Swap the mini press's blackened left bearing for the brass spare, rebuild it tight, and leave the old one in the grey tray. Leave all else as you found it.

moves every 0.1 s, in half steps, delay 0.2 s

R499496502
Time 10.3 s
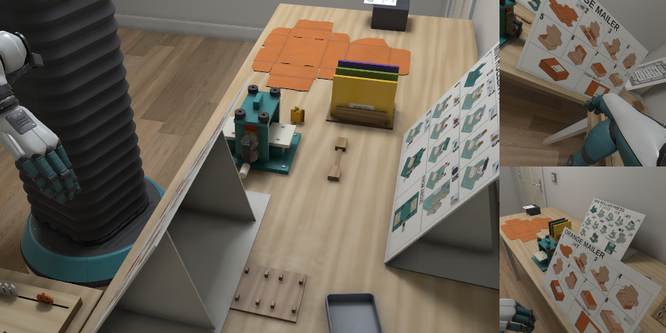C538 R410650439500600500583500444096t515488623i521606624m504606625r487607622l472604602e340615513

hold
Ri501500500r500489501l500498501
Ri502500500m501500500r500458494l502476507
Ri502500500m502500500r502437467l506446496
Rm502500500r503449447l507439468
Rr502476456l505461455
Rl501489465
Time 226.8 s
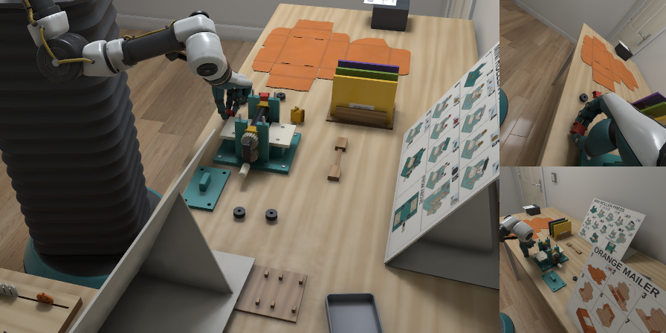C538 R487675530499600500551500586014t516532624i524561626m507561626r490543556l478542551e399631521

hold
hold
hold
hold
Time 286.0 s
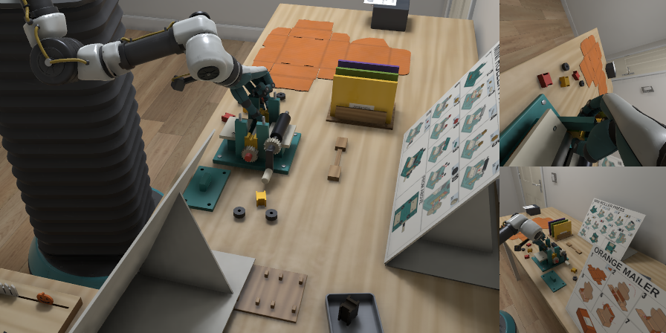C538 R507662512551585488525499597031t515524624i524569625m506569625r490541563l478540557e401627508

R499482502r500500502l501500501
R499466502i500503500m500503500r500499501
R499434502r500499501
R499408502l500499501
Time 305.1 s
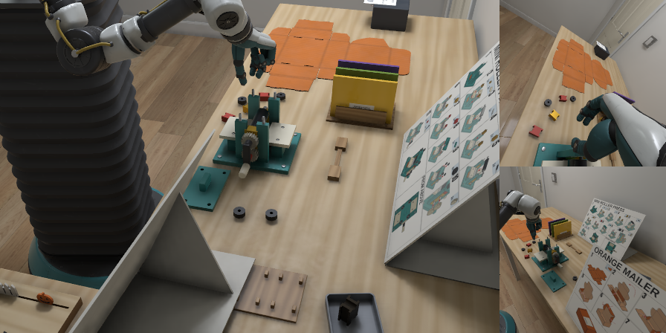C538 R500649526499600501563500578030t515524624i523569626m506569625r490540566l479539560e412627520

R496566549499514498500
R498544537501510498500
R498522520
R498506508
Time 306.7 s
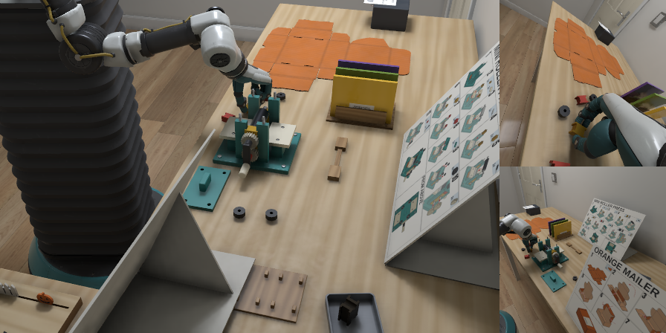C538 R499675539500600500572500570017t515530625i524561626m506562626r490540566l479539560e407633535

Rt501510497i499494498m500497498r500500499l500500498
Rt502516496i498492498m500496498r500500497l501500497
Rt502517495i498492497m500494497
R499484502r500500497l501501497
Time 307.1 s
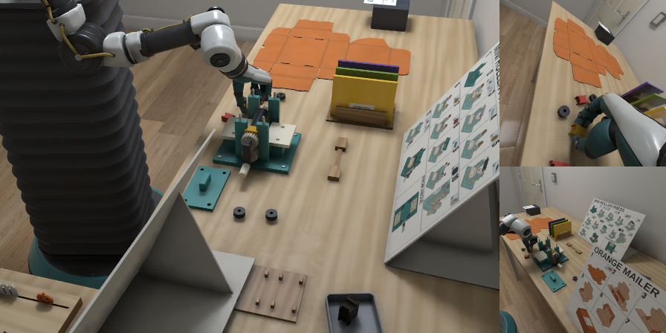C538 R500675539500600500572500570016t515529624i524559626m506561625r490540566l479539560e407633535

R501466498500498500500i499491497r500500497
R504440487500492500500t502515496l500500498
R506420473500484500500r500500497l500500498
R511408462500478500500
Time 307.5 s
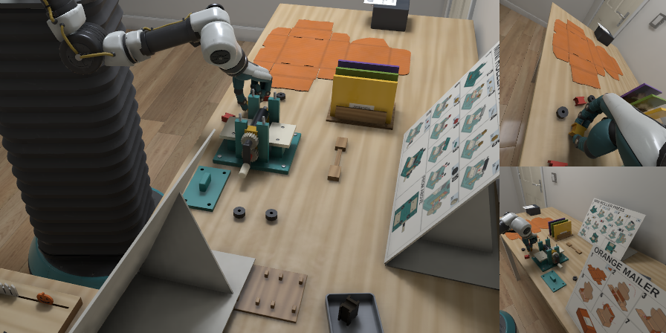C538 R500670538500600500571500570014t515531624i524559626m506561625r490540561l479540555e408632533

R513404454500474500500r500501497l500501498
R516408446500470500500
R517414440500466500500l500501498
R520430433500462500500r499501498
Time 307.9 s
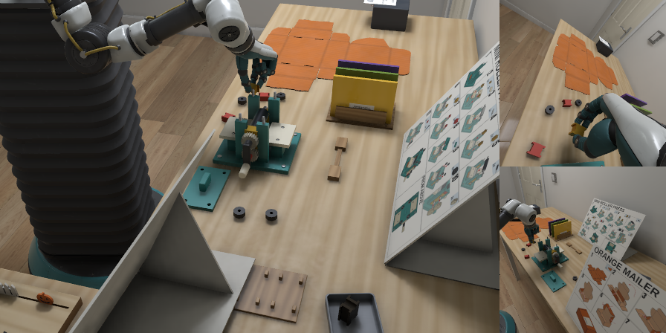C538 R502654531500600500560500580014t515531624i525559626m506561625r490540559l479540554e415627523

R520452431500462500500
R514488446499470502500
R508516465500478500500r500502499l500501499
R503530484
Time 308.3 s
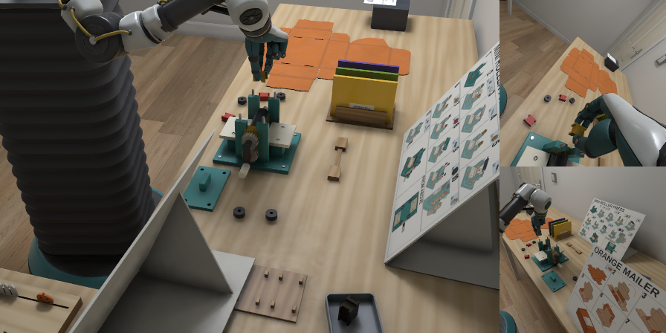C538 R506640516500600500536500593014t515531624i525559626m506561625r490542556l478541552e427614511

R499528496
R498516501
hold
hold
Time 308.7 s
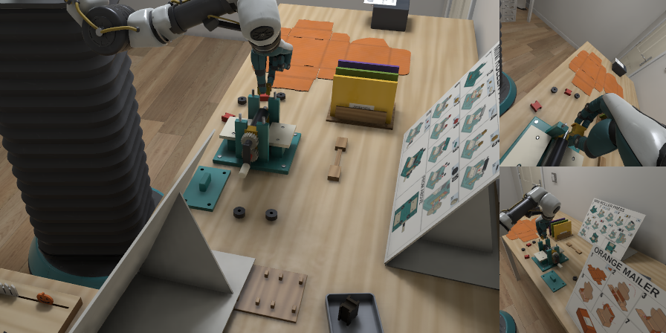C538 R508646511500600500527500596014t515531624i525559626m506561625r490543556l478542551e430611510

R498500506501506502500
R498504506503512503500
R498508506501510502500
R498510501500506500500
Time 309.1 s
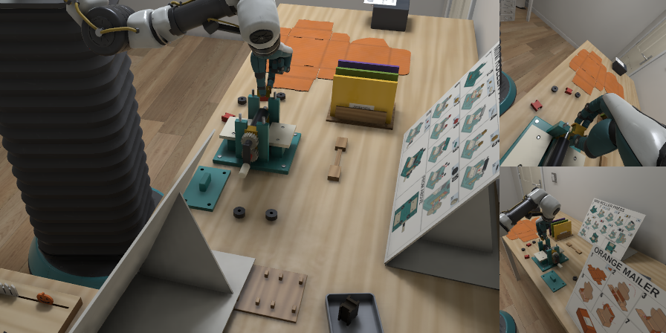C538 R508647511499600501530499595014t515531624i525559626m506561625r490543556l478542551e430612510

R497518503500502500500
R498524501
R499524504
R499518504
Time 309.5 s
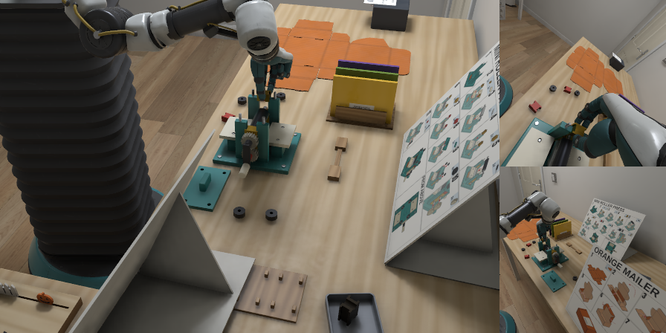C538 R508651512498600502534499594014t515531624i525559626m506561625r490543556l478542551e429613511

hold
R498498501
R498496501t503515495
hold
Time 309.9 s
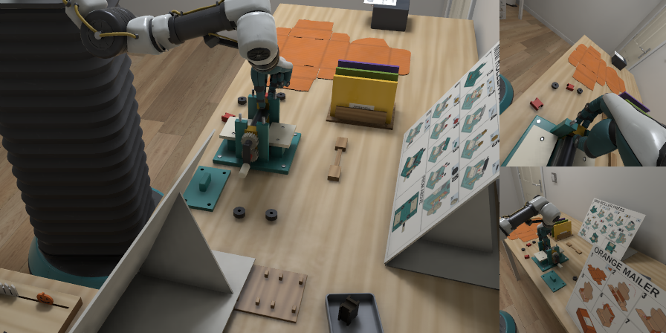C538 R508654512498600502534499594014t515530624i525559626m506561625r490543556l478542551e429613512

Rt502512497i498493498m500496499
Rt500504499i499498499m500499499
Rt499499500i500501500m500501500
Rt500497500i500503500m500503500
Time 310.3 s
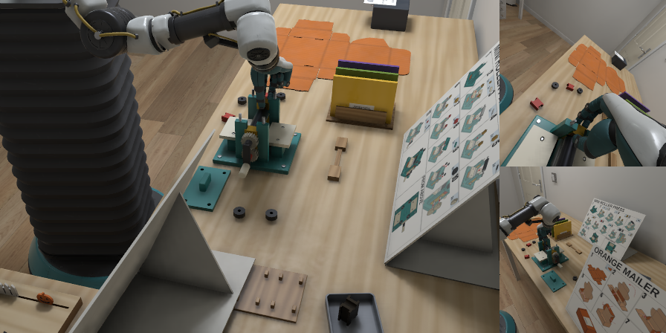C538 R508655512498600502534499594015t515530624i524559626m506561625r490543556l478542551e429613512

Rt500495500i500505500m500505500
Rt500493500i500510499m500507500r500498504l501498503
Rt500497500i500507499m500505500l501497504
Rr500498507l500499504
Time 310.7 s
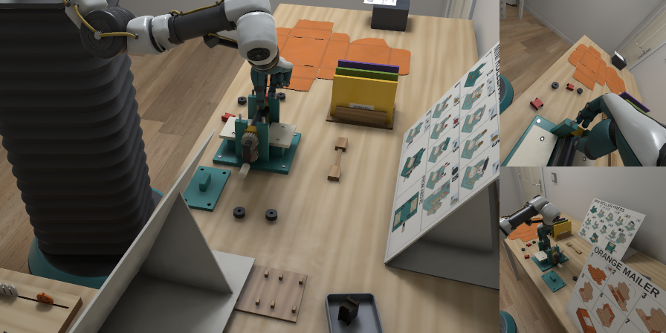C538 R508654512498600502534499594023t515526624i524564626m507565625r490543556l478542551e429613512

Rr500500504l500499502
R498494501t500501500r500500502l500500502
Rr500500502
R497494503r500500502l500500502
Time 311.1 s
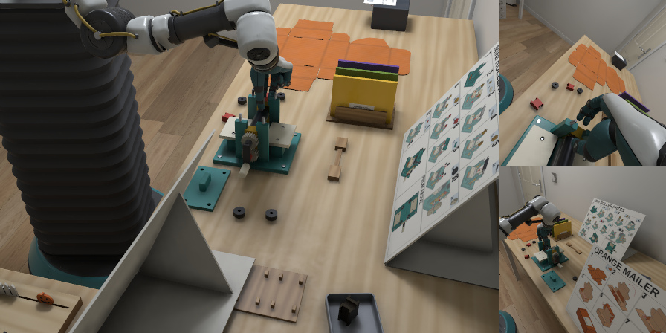C538 R508654512498600502534499594030t515524624i524569625m507569625r490541562l478540555e429613512

R497492503r500500502
R499480504r500500502l500500502
R499464502
R497442503r500499501
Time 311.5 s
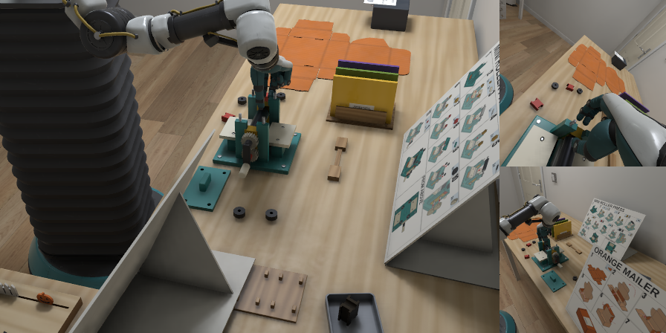C538 R508653512498600502533499594030t515525624i524569625m507569625r490541564l478540557e429613511

R491432508500502500500l501500501
R478448519500506500500
R464474529500510500500
R456502535498510499500l500499501
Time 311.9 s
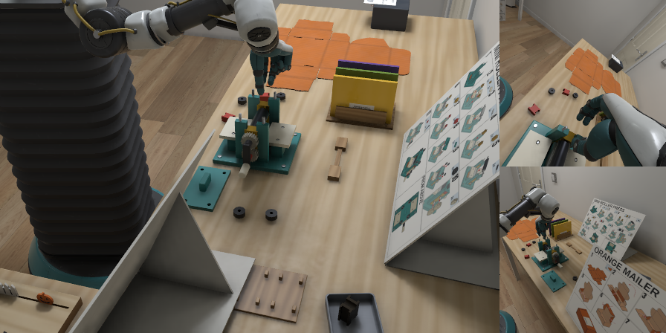C538 R507642513499600501535499594030t515525624i524569625m507569625r490540566l478540559e427613509

R456524537498510499500
R455554541500512500500
R452580542500514500500
R453592540500514500500
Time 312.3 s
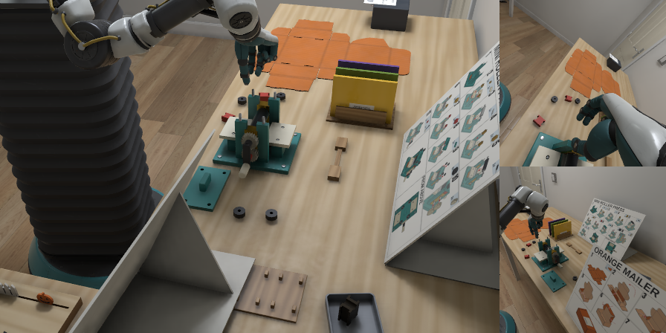C538 R498644520499600500542500591030t515525624i524569625m507569625r490540566l478539560e415622510

R455588539499512498500
R464564529499508498500
R477538520500506500500
R490518512
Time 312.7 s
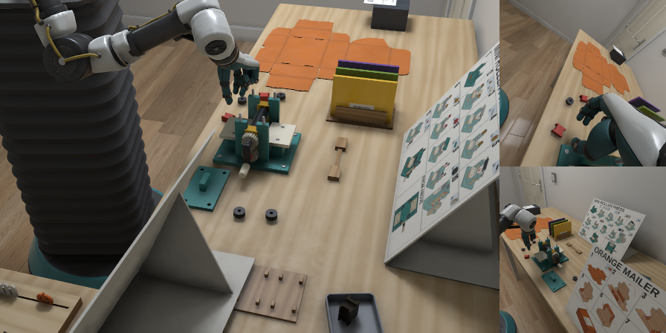C538 R488664528500600500550500586030t515525624i524569625m507569625r490540566l478539560e401631518

hold
hold
hold
hold
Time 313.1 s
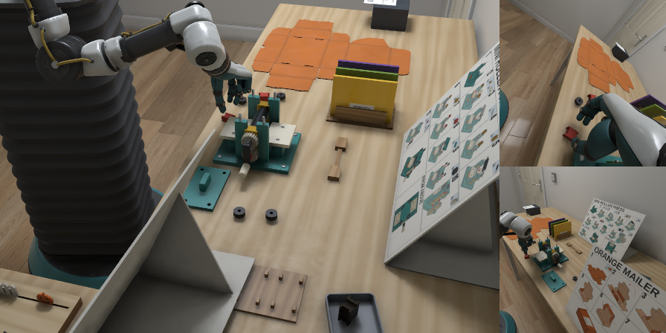C538 R487668530500600500552500585030t515525624i524569625m507569625r490540566l478539560e400632519

R498506501498502499500
R498518499498504499500
R498528499
R498532499t500505500i499496500m500495500
R499526502
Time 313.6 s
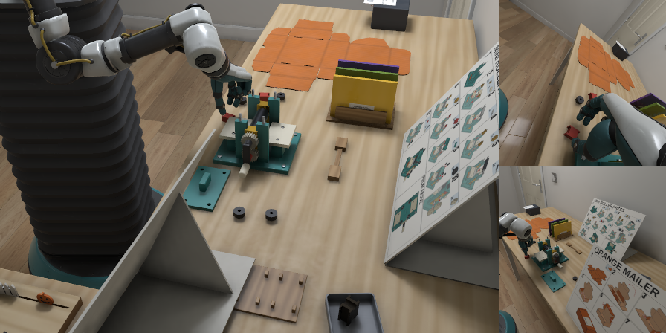C538 R486671529500600500554500584030t515525624i524569625m507569625r490540566l478539560e399632520

R499516502t500505500m500495500
Rt500504500i500496500m500495500
R499498502t500504500m500495500
Rt500504500i500496500m500495500
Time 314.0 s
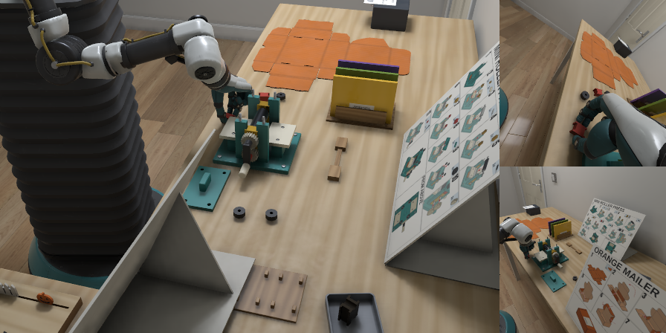C538 R486676529500600500554501584020t515530624i523565625m507564625r490540566l478539560e398633521

Rt500499500i500496501m500501500
Rt500504499i500499500m500498499
Rt501510497i500498499m499495498r500500499l501501498
Rt501516495i499496498m499493497r500500497
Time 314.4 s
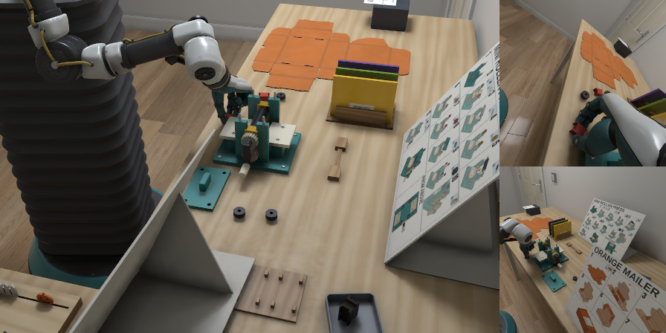C538 R486676529500600499554500584017t515530625i524562626m507562626r490540566l478539560e398633521

Rt501516495i499494498m499492497l501500497
R499498502r500500497l501500497
Rr500500497
Rr500500497l500500498
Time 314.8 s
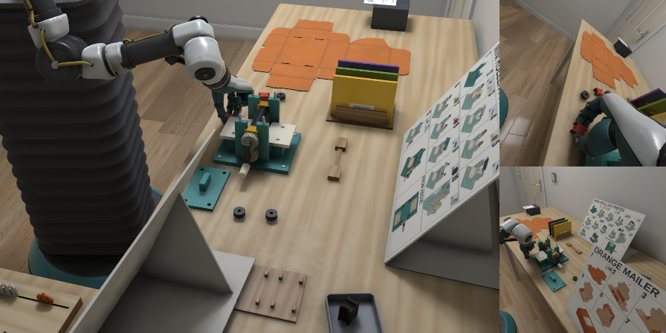C538 R486676529500600500554500584015t515532624i524563625m506561625r490540563l479539557e398633521

Rr500500497l500500498
hold
Rr500501497l500501498
R499490502
R499476502
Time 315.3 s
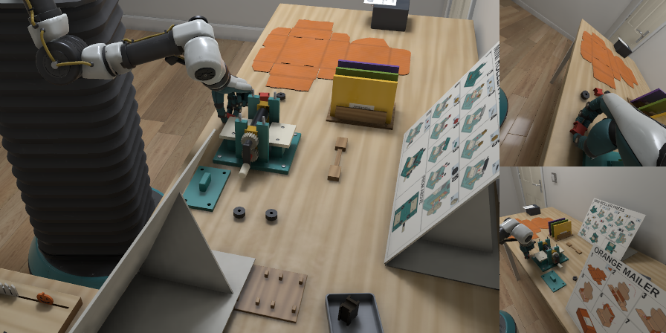C538 R487676529500600500554500584015t515532624i524563625m506561625r490540559l479540554e398633521

R501452496m500492497r499501499l500501498
R504424487500498500500
R510408474500494500500
R514404458500490500500i499493498r500501499l500501499
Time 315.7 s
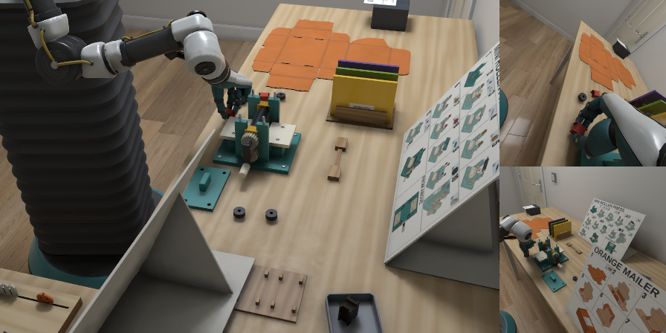C538 R487669528500600499554500584015t515532624i524563625m506561626r490541557l478541552e400631517

R518408445500488500500
R521410435500488500500
R524428426500486500500
R529452415500482500500
